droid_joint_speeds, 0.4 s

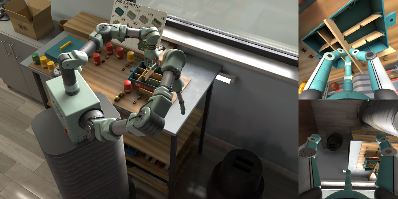R joints -23 132 55 96 -97 134 81, 377 -320 1274, 0 0 -100, 0 100 0, 142, tips 0 -82 147, 71 41 147, -71 41 147. L joints 102 29 -102 73 -109 108 -53, 584 196 1003, -6 -4 -100, 50 -87 0, 0, tips 0 10 145, 5 -3 145, -5 -3 146. Torso joints 358. Base. Camera -235 -1147 2340, 36 60 -72, 85 -53 -2

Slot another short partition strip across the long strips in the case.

[0.00, 0.00, 0.00, 0.00, 0.00, 0.00, 0.00, 0.00, 0.000, 0.000, 0.000, 0.000, 0.000, 0.000, 0.000, 0.000, 0.000, -0.05, -0.01, 0.00, -0.04, -0.01, -0.05, -0.01, 0.76, 0.000, 0.000, 0.000, 0.000, 0.000, 0.000, 0.000, 0.000, 0.000, 0.000, 0.000, 0.000, 0.000]
